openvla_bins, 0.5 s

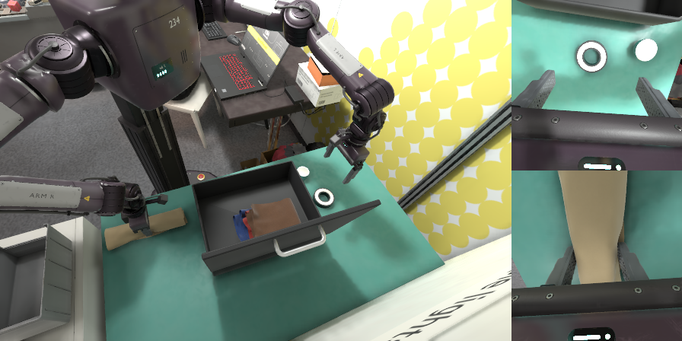R -373 187 858, -6 58 81, 36 77 -52, 53. L 270 -12 833, -17 64 75, -37 -75 55, 107. Base. Camera 848, 6 -58 -82

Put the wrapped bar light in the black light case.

127 128 128 129 128 128 70 128 128 128 128 128 128 247 128 128 128
